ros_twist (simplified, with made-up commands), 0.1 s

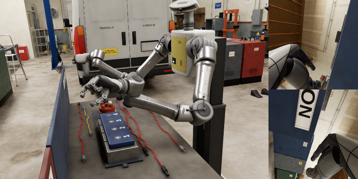R 759 -423 315, 21 -92 -32, 97 17 16, 10, tips 15 32 134, 17 69 135, 7 47 81, -11 43 72. L 743 513 329, 66 67 -35, -63 23 -74, 18, tips 15 -27 134, 17 -74 136, 7 -47 80, -11 -44 72. Base. Camera 772 1339 604, -24 -93 -29, -96 26 -5

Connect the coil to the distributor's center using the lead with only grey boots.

right_twist: {linear: {x: 0.017, y: 0.077, z: -0.133}, angular: {x: 0.39, y: 0.11, z: 0.03}}
right_gripper: {position: 0.011}
right_thumb: {thumb_x: 0.000, thumb_y: 0.000, thumb_z: 0.000}
right_index: {index_x: 0.000, index_y: 0.000, index_z: 0.000}
right_middle: {middle_x: 0.000, middle_y: 0.000, middle_z: 0.000}
right_ring: {ring_x: 0.000, ring_y: 0.000, ring_z: 0.000}
left_twist: {linear: {x: 0.088, y: -0.141, z: -0.173}, angular: {x: -0.62, y: 0.34, z: -0.01}}
left_gripper: {position: 0.017}
left_thumb: {thumb_x: 0.000, thumb_y: 0.000, thumb_z: 0.000}
left_index: {index_x: 0.000, index_y: 0.000, index_z: 0.000}
left_middle: {middle_x: 0.000, middle_y: 0.000, middle_z: 0.000}
left_ring: {ring_x: 0.000, ring_y: 0.000, ring_z: 0.000}
cmd_vel: {linear: {x: 0.000, y: 0.000}, angular: {z: 0.00}}
